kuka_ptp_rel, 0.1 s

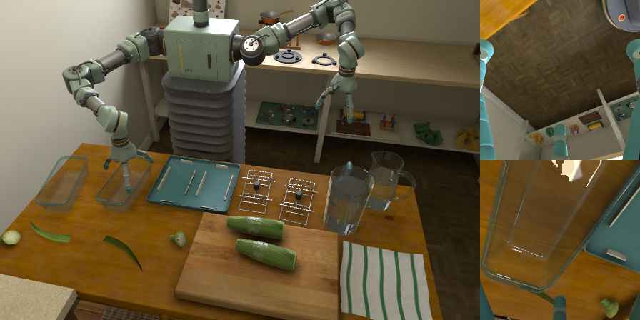R joints 86 30 -96 90 -124 98 124, 535 -153 102, -1 0 -100, 7 100 0, 142, tips 0 -98 136, 85 48 137, -85 48 137. L joints 49 128 -60 116 -97 91 -125, 164 588 262, 0 0 -100, 0 -100 0, 142, tips 0 82 147, 71 -41 147, -71 -41 147. Torso joints 457. Base. Camera 1434 477 1031, -74 -17 -65, -22 98 0

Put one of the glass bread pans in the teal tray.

R: PTP_REL {A1 -1.08, A2 -0.19, A3 -0.11, A4 -0.54, A5 -0.46, A6 -0.93, A7 0.22}
